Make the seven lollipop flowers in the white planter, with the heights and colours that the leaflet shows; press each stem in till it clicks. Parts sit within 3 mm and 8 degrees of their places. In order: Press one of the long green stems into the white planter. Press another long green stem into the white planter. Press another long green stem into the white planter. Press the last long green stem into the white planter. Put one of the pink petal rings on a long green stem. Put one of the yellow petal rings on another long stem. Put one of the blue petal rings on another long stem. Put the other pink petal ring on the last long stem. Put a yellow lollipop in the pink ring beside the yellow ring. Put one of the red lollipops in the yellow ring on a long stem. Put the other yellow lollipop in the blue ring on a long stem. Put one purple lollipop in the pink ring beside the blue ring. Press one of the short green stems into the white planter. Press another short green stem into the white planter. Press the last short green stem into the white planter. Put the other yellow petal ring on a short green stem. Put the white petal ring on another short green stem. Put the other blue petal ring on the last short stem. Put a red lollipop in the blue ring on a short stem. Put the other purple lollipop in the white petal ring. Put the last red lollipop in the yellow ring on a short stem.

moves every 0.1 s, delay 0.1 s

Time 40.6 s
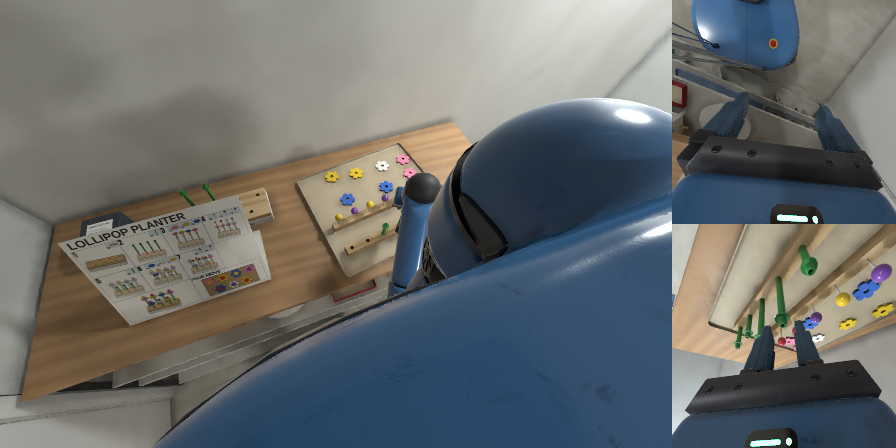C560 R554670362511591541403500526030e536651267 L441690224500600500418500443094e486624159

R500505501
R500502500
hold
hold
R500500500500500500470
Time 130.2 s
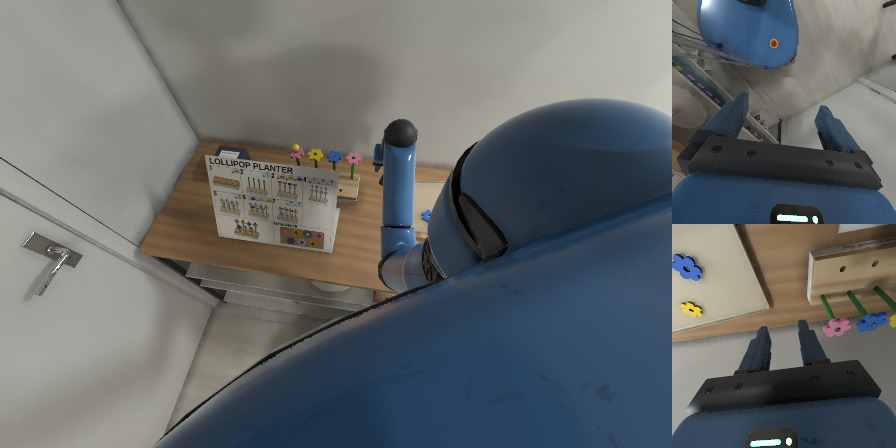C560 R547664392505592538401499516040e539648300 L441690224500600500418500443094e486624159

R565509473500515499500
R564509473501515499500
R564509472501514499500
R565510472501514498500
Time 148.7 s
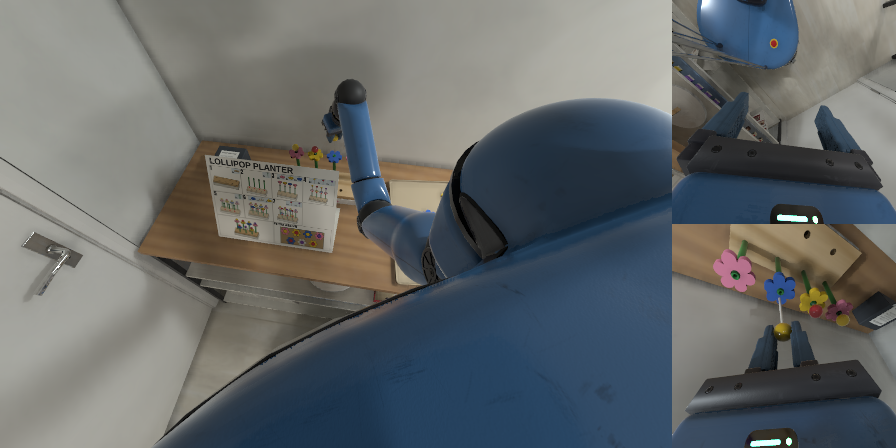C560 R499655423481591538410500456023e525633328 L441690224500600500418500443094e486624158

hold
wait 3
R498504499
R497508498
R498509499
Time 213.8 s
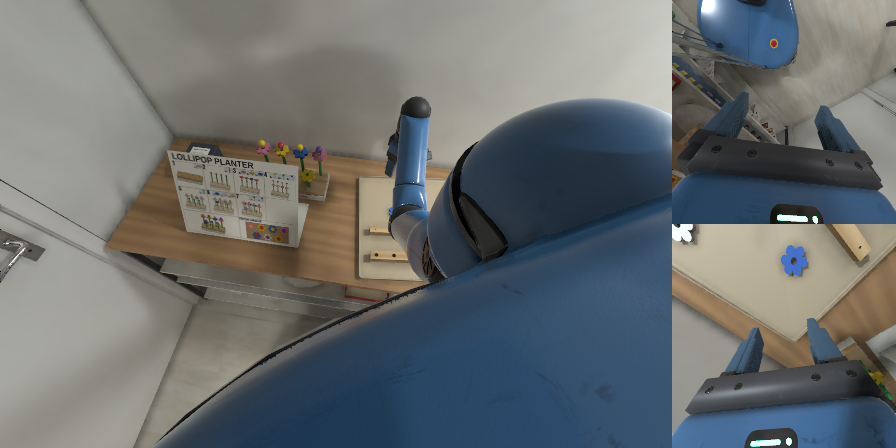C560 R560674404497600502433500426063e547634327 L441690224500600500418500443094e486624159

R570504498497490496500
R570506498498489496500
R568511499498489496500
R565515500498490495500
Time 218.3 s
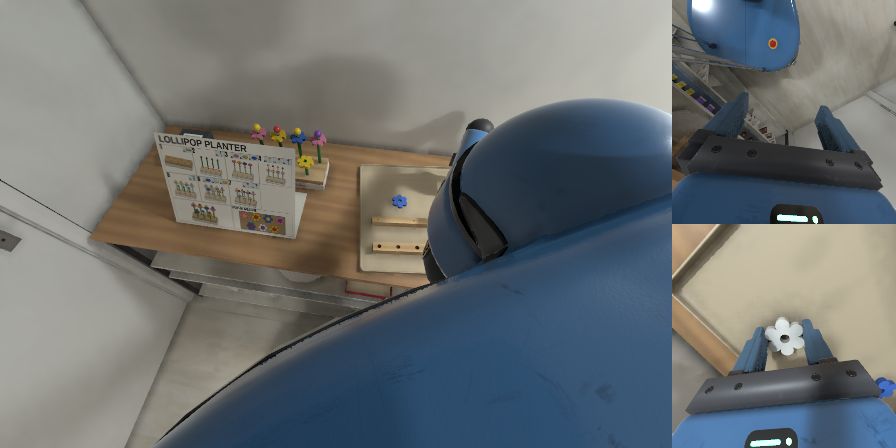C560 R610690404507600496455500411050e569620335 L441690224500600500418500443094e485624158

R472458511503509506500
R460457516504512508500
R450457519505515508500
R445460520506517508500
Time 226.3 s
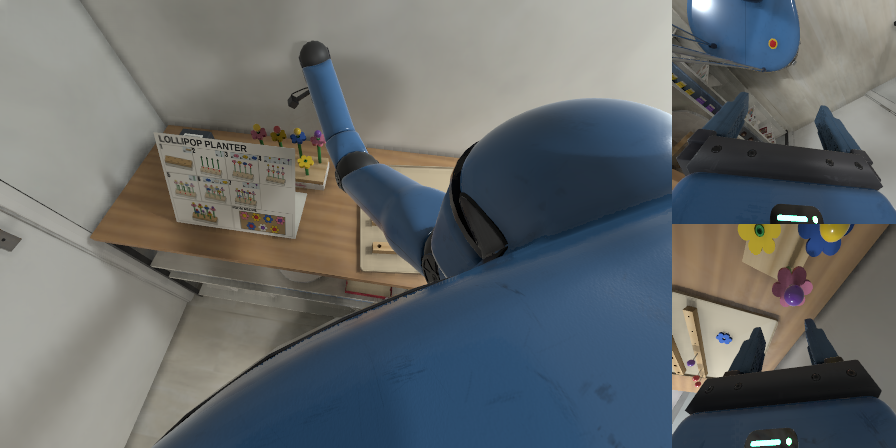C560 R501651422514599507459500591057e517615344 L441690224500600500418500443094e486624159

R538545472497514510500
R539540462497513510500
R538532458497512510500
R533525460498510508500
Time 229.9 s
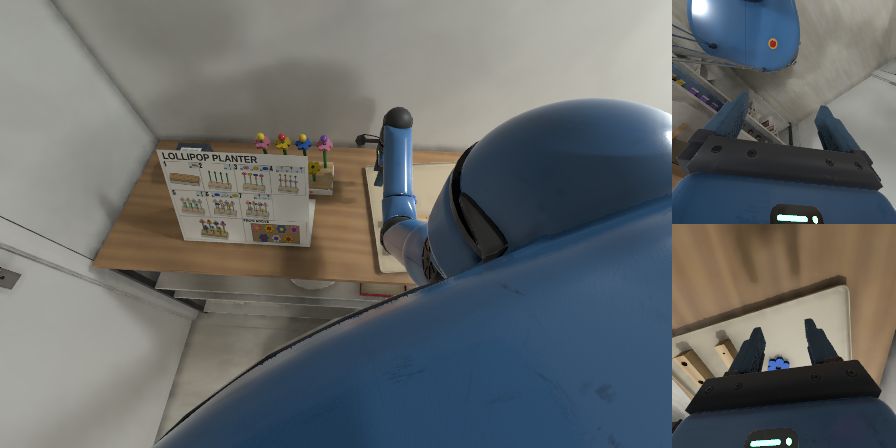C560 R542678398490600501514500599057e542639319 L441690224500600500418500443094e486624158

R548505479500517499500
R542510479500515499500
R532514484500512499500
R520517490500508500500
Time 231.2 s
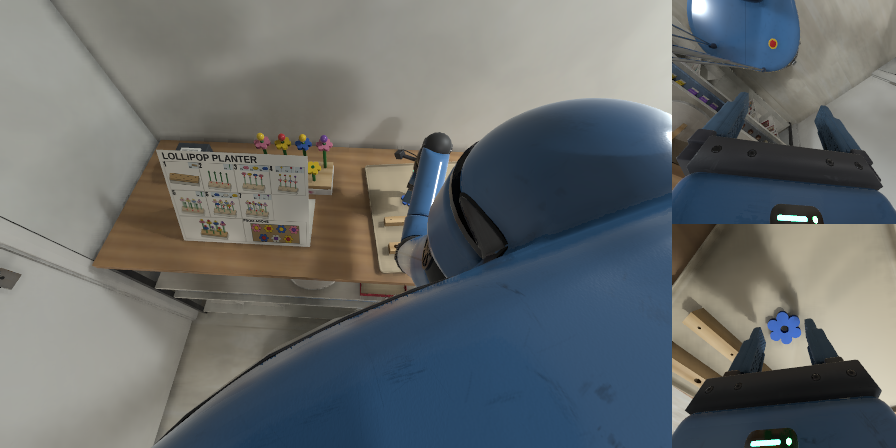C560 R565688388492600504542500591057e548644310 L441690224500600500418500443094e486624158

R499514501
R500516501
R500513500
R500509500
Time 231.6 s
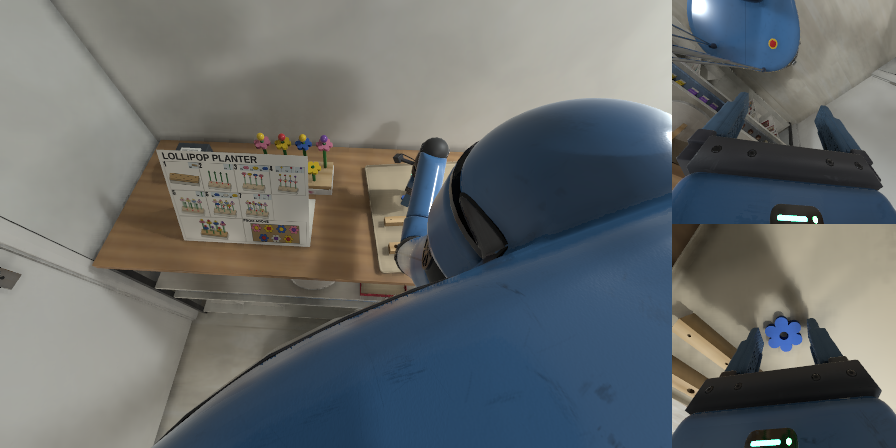C560 R565694388492600504543500590063e547644310 L441690224500600500418500443094e486624158

R500505500
R500502500
hold
hold
R500500500500500500460
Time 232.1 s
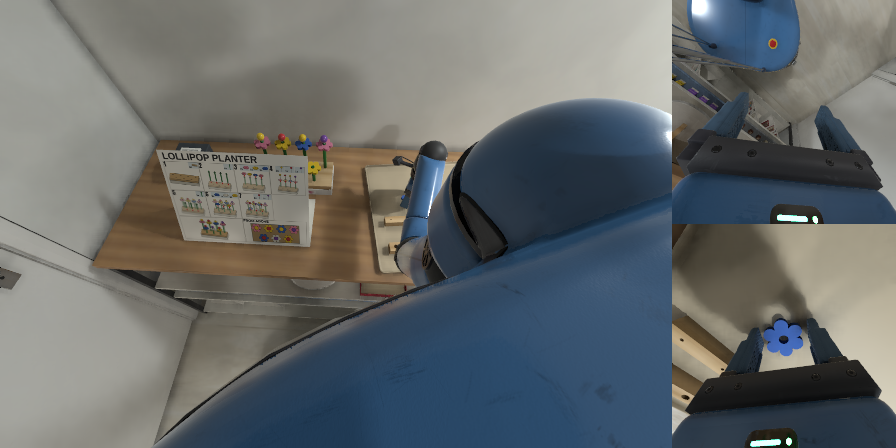C560 R565696388492600504543500590063e547644310 L441690224500600500418500443094e486624158

R500500500500500500460
R500500500500500500460
hold
R500499500500500500460
R500499500500500500490
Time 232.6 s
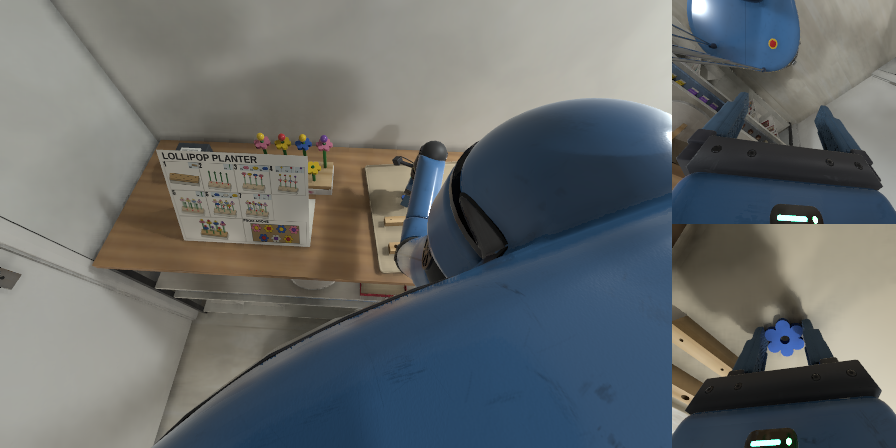C560 R565696389492600504543500590050e547644310 L441690224500600500418500443094e486624158

R500497500500500500490
R500493500500500500490
R497487502500499500500
R492481505500498500500
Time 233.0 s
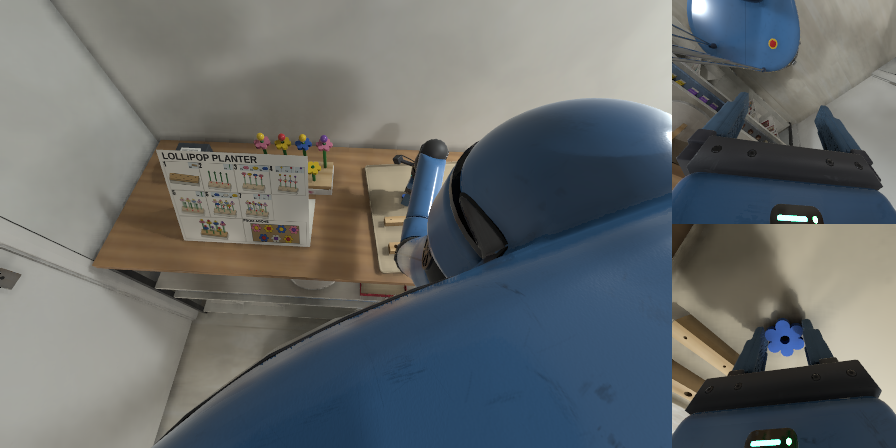C560 R564693389492600504542500591050e547644310 L441690224500600500418500443094e486624158

R484475511499496500500
R473471519499493499500
R463470526500490499500
R456470530500488499500
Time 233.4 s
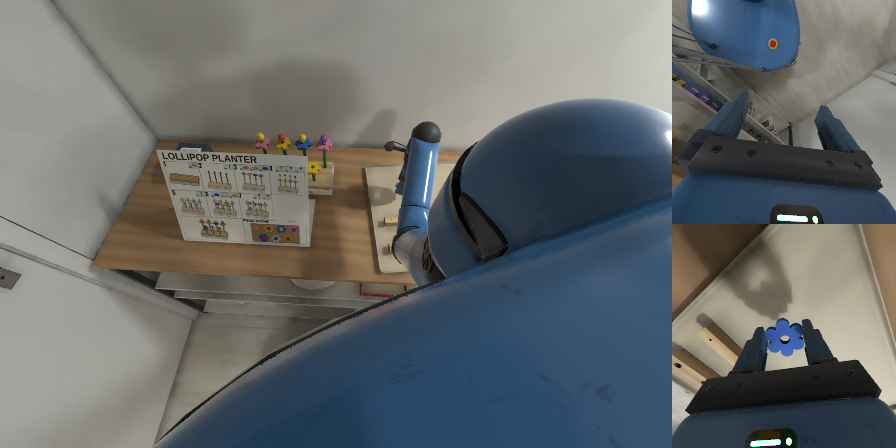C560 R553681397493600503533500594050e544640318 L441690224500600500418500443094e485624159

R453470531500486500500
R452470532500485500500
R451471531500485500500
R451470530500484499500
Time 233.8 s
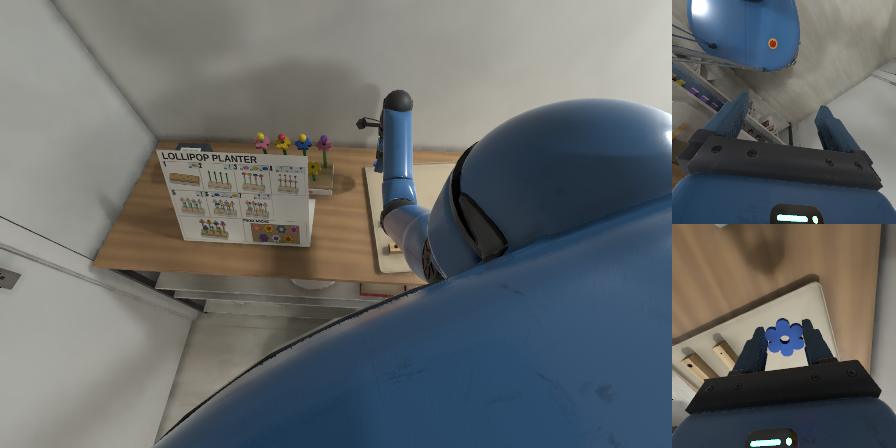C560 R535670409493600501514500599050e539633329 L441690224500600500418500443094e486624158

R451468528500482499500
R450466526500480500500
R450466522501479500500
R449465518501478500500
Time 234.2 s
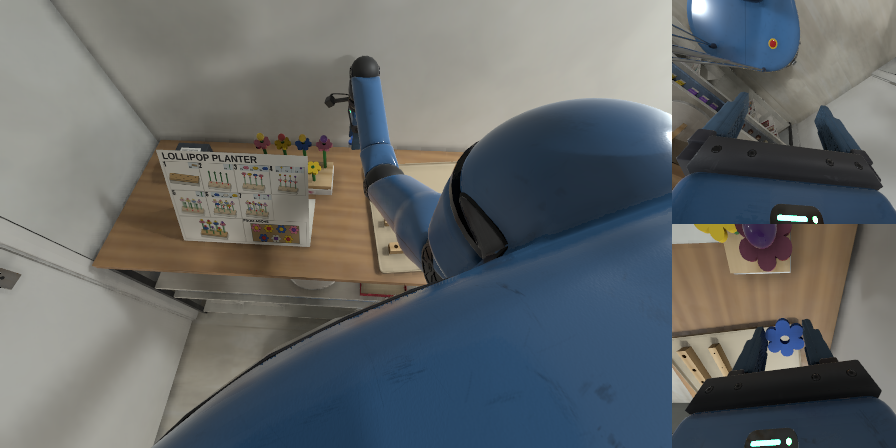C560 R511654422495600499482500598050e526615346 L441690224500600500418500443094e486624158

R446467514501477499500
R444470510501478499500
R441476506501479499500
R438481502500481500500
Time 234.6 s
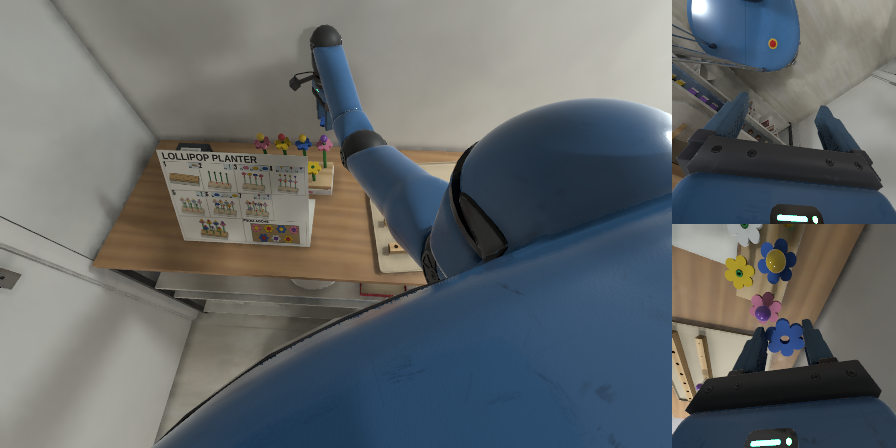C560 R489642427497600498453500589050e515602352 L441690224500600500418500443094e486624158

R438486494500482500500
R440490484500482501500
R445497473500482502500
R452503463499484502500
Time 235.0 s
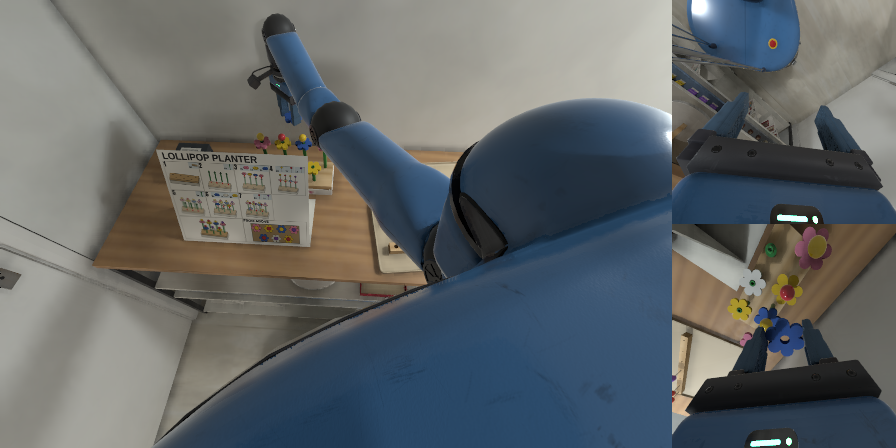C560 R460637420497600497428500569050e498588351 L441690224500600500418500443094e486624158

R463508460498486502500
R473512463497489502500
R483515472498493501500
R491516482498496501500
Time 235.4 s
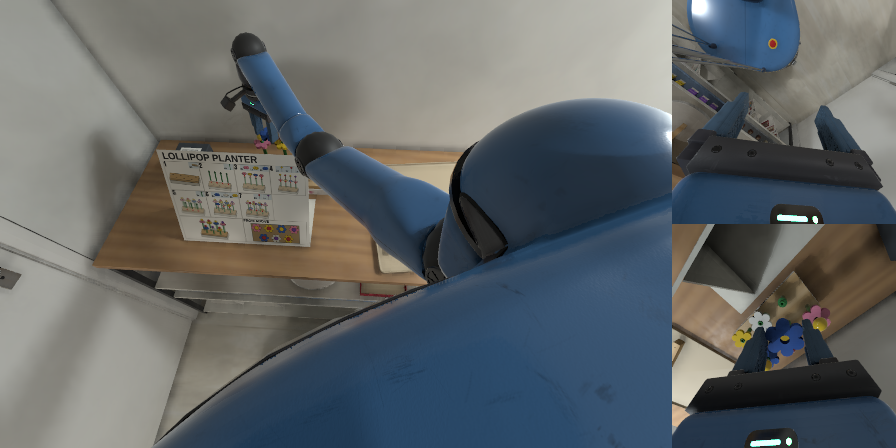C560 R447641406495600494418500557050e493597345 L441690224500600500418500443094e486624159

R496514491499498501500
R499511497
R500508500
R500505500
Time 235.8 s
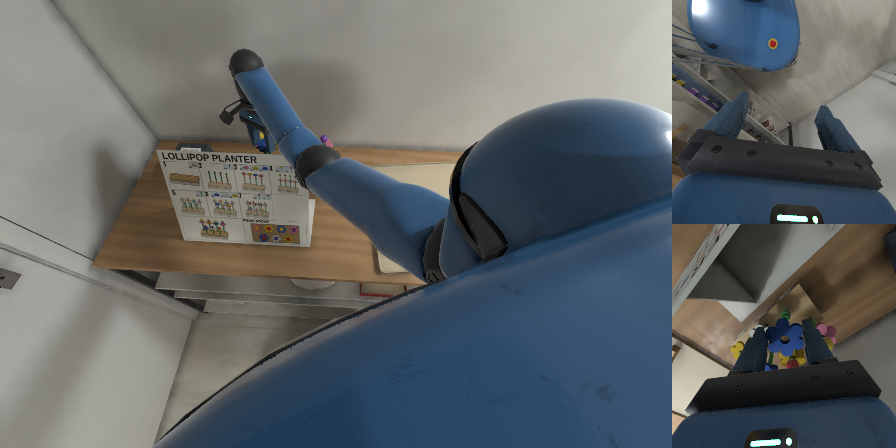C560 R445647402495600493416500555050e492603341 L441690224500600500418500443094e486624158

R500503500
hold
hold
R501500500
hold
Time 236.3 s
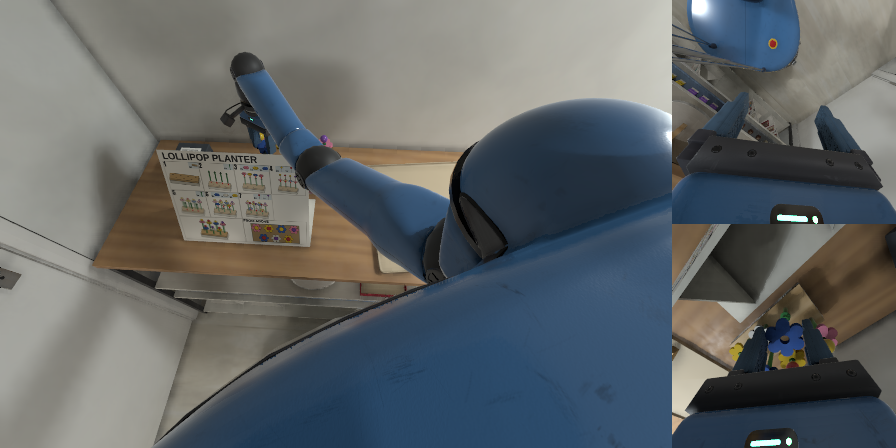C560 R445648402495600493416500555050e492603341 L441690224500600500418500443094e486624158

hold
hold
R499507500
R499514500
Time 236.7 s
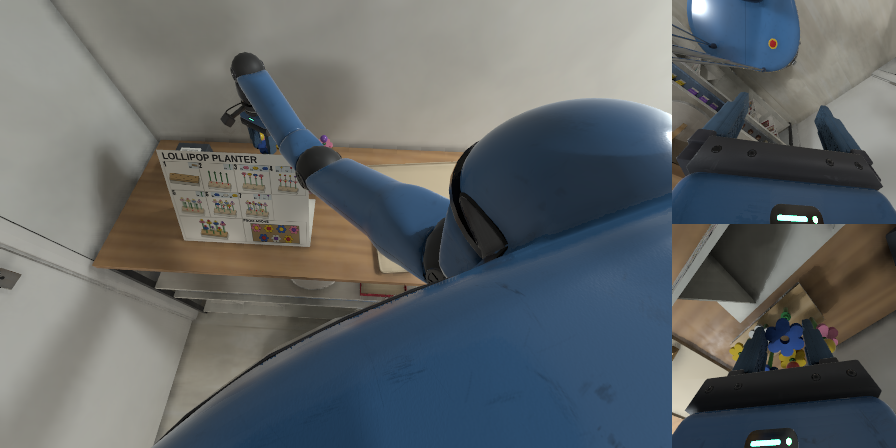C560 R445649403495600493416500555050e492603341 L441690224500600500418500443094e486624159

R500521499
R500524500
R500525500
R500522500
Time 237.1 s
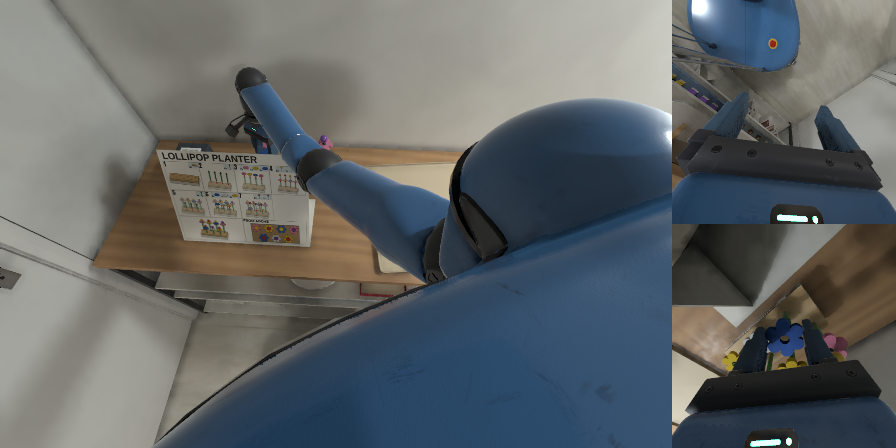C560 R445659402495600493416500555050e493604340 L441690224500600500418500443094e486624158

R500517500
R500511500
R500508500
R500507500
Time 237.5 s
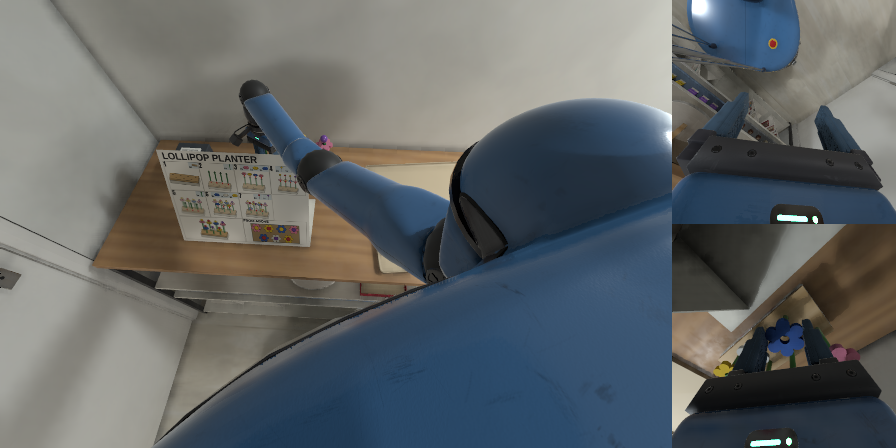C560 R445665402495600493416500555050e493605340 L441690224500600500418500443094e486624158

R500506500
R500506499
R500508499
R500508499
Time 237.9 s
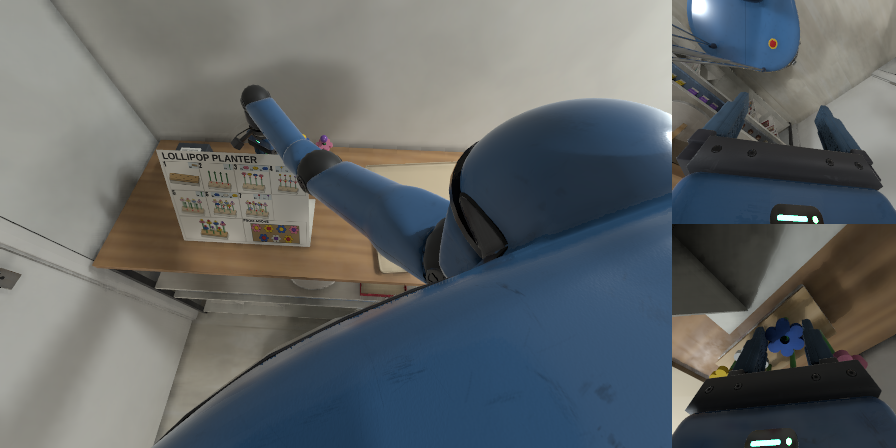C560 R445669402495600493416500555050e493605340 L441690224500600500418500443094e486624158

R500505500
hold
hold
hold
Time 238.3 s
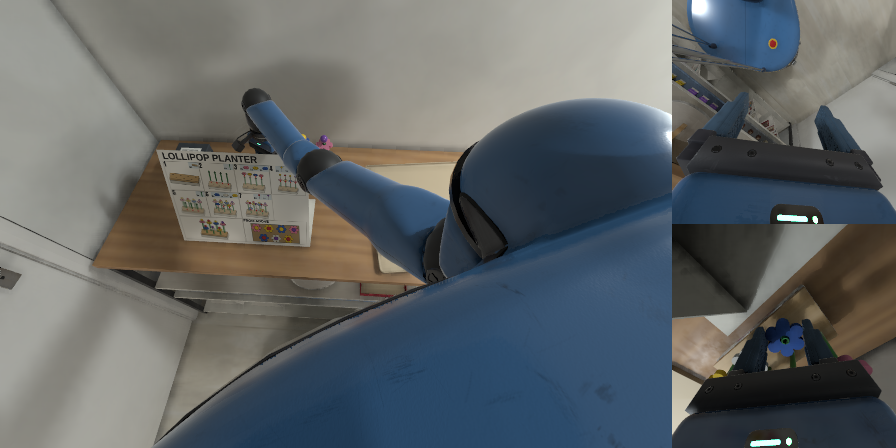C560 R445670402495600493416500555050e492604341 L441690224500600500418500443094e486624159

R500501500500500500510
R500501500500500500507
hold
hold
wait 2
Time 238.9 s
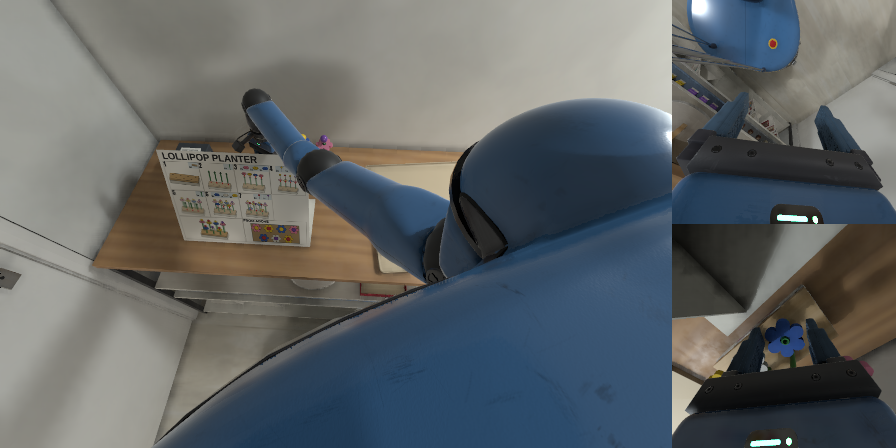C560 R445670402495600493416500555056e493605340 L441690224500600500418500443094e486624158

R500496499
R500491499
R500483500
R500474500
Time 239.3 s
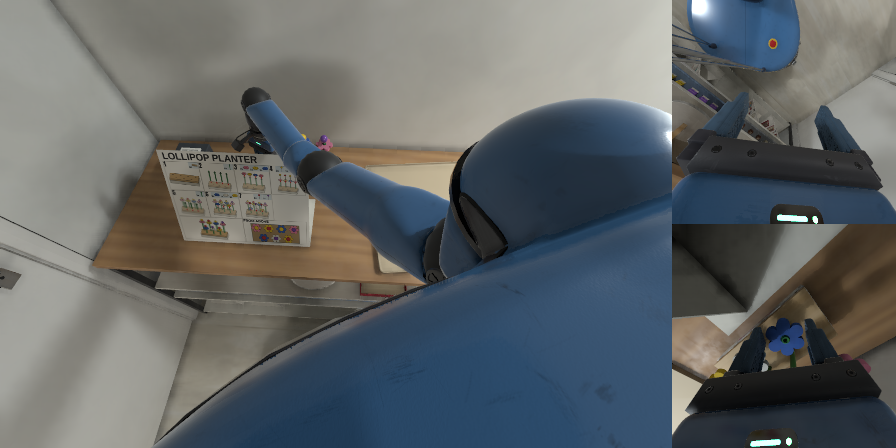C560 R445667402495600493416500555057e493605340 L441690224500600500418500443094e486624158

R500467500
R500463500
R504463503500499499500
R511466508502499498500
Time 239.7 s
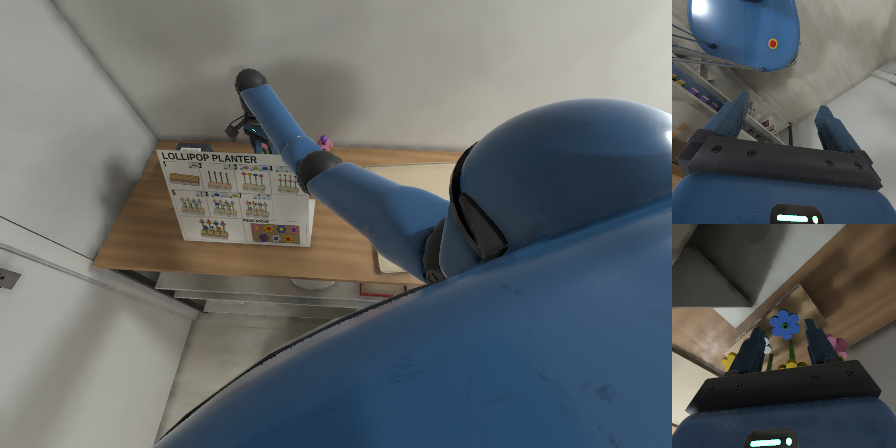C560 R445653402495600493416499555057e492604341 L441690224500600500418500443094e486624158

R525474515505499496500
R541482524508499495500
R553490528510498494500
R562496528511498493500
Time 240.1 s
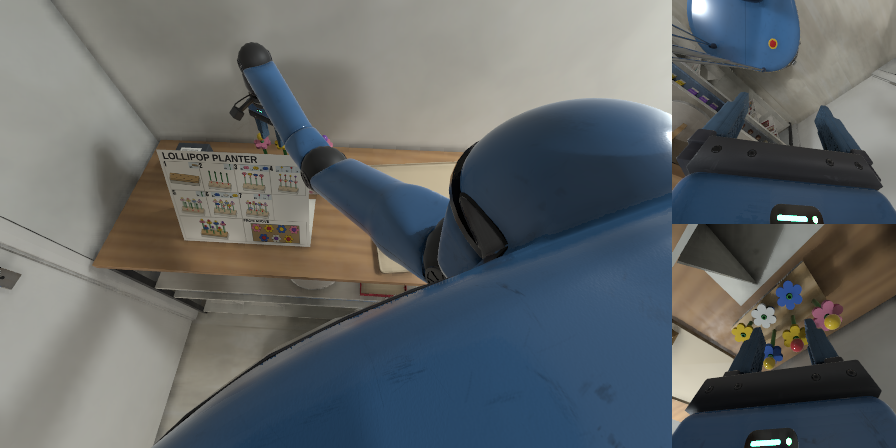C560 R459642411501600503415499553057e499607343 L441690224500600500418500443094e486624159

R566500524511498493500
R568502518510499493500
R569504511509499494500
R569504505508499495500
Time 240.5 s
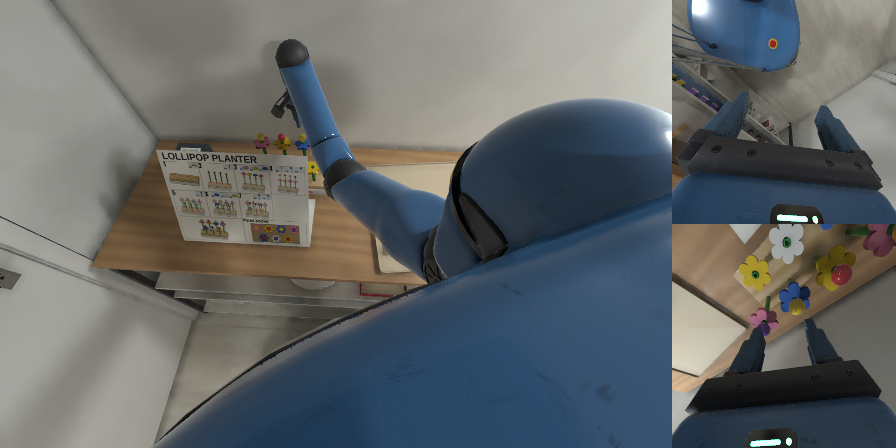C560 R488642420510598518414499551057e511618340 L441690224500600500418500443094e486624158

R569505499506500495500
R569506494505501496500
R568507488504501497500
R566507483504501497500
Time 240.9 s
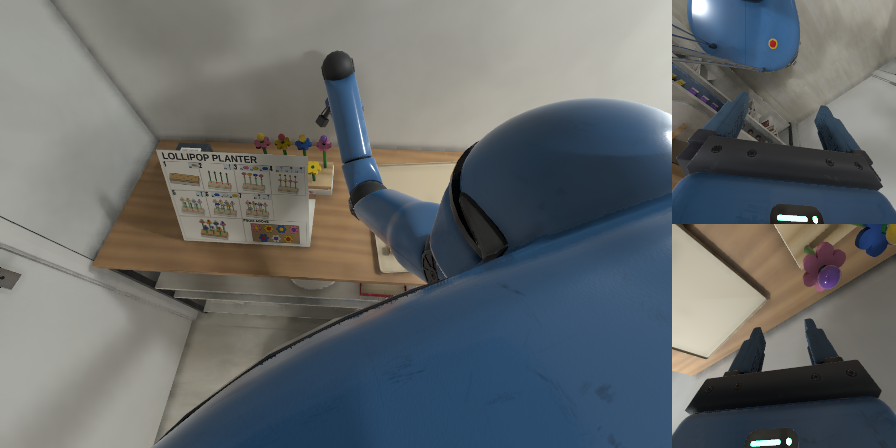C560 R518645418516595527414499551057e526629333 L441690224500600500418500443094e486624158

R565507479503501498500
R564507476501502499500
R562508473501502499500
R561508471501503499500
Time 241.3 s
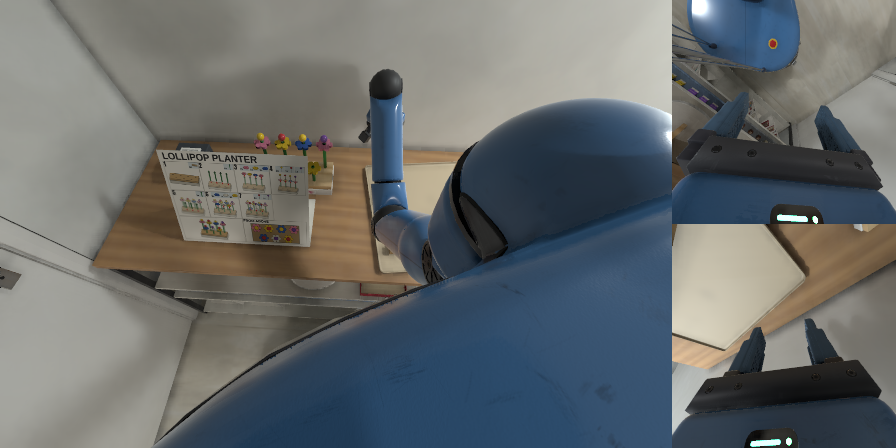C560 R546648409518594530415499553057e538638322 L441690224500600500418500443094e486624159

R561508470500503499500
R561509469499503499500
R560510468499503500500
R559510467
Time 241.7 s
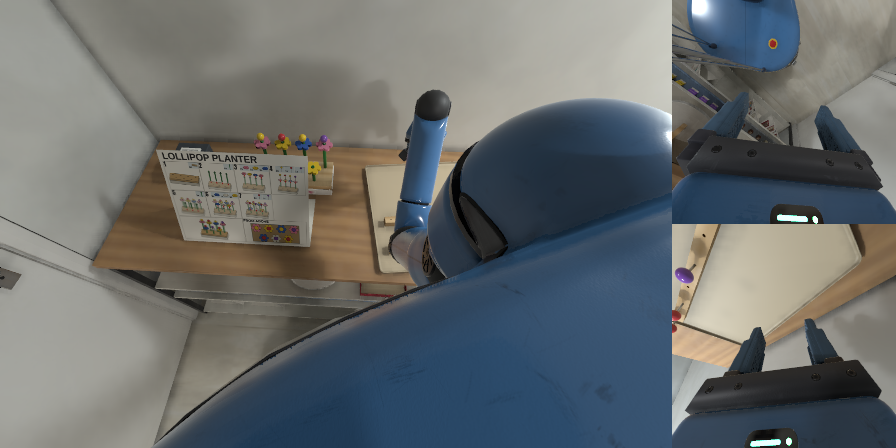C560 R573652395520593530417500556057e548643312 L441690224500600500418500443094e486624159

R559510467499502500500
R560510468499503500500
R559512469499503500500
R557515471499503500500
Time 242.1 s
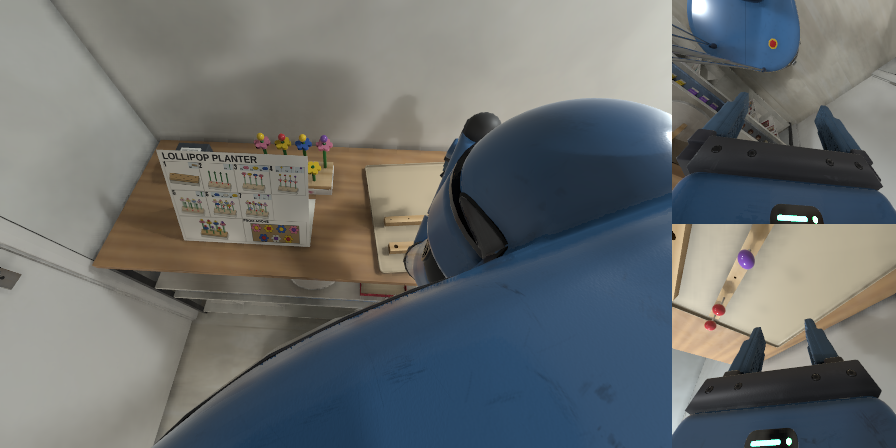C560 R600656381520594529419499559057e556644305 L441690224500600500418500443094e486624159

R551518475
R542520480
R529521486500501499500
R516521492
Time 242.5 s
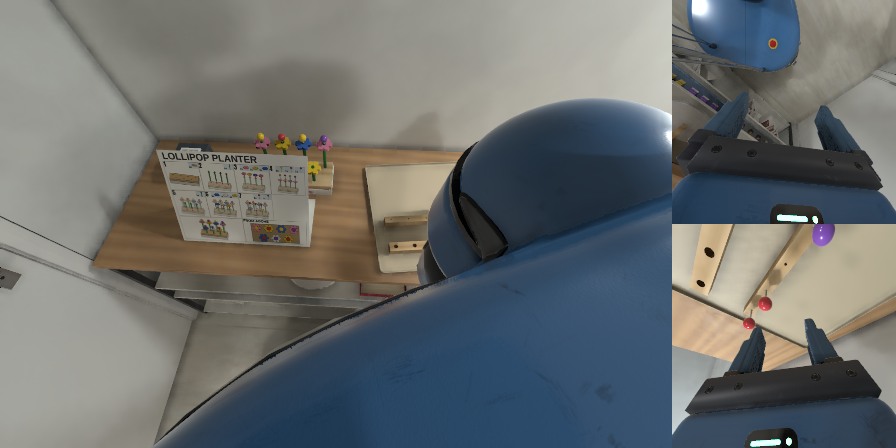C560 R620665370520594528420499560057e560645300 L441690224500600500418500443094e485624159

R506517497499501500500
R501511500
R500505501
R500502500
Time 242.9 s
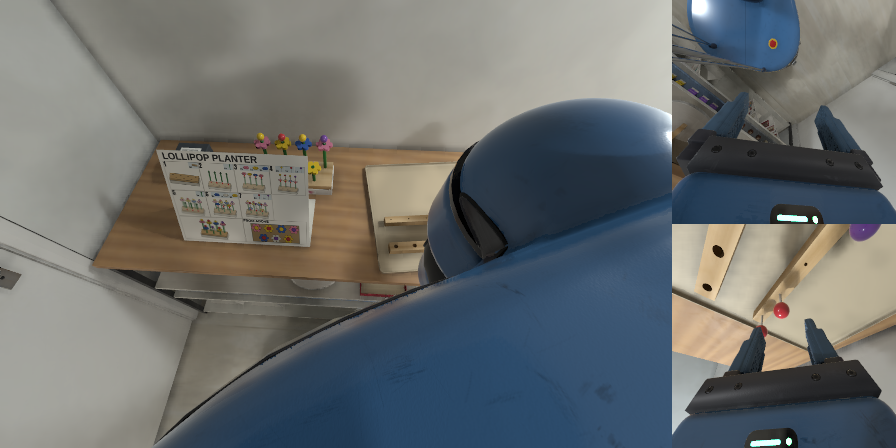C560 R623671369520594527421500561057e560645299 L441690224500600500418500443094e486624158

R500501500
hold
hold
hold
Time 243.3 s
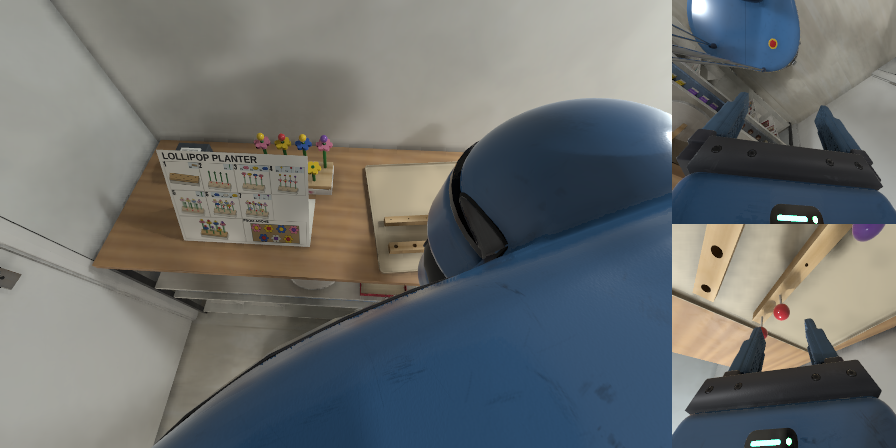C560 R623672369521594527421500561057e560645299 L441690224500600500418500443094e486624158

hold
R499509499500500500484
R498517498
R498519498
R499516500
